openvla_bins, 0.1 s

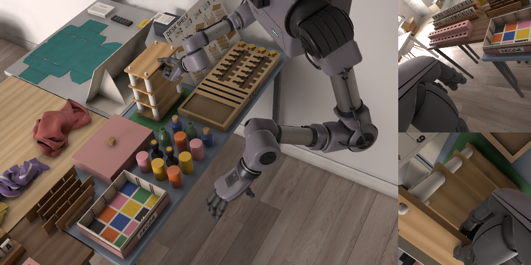R -156 -286 1764, -86 -36 35, 6 61 79, 4, tips 15 37 124, 21 56 125, 5 55 125, -12 42 57, -28 40 51. L 93 195 1232, 18 69 71, 96 -28 3, 96, tips 15 12 123, 26 -105 124, 5 -106 125, -16 -106 122, -40 -102 103. Base. Camera 1377, -9 -66 -75

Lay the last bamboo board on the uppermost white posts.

128 129 129 128 128 128 0 128 128 128 128 128 128 128 128 128 128 128 128 128 128 128 128 128 128 128 128 128 255 128 128 128 128 128 128 128 128 128 128 128 128 128 128 128 128 128 128
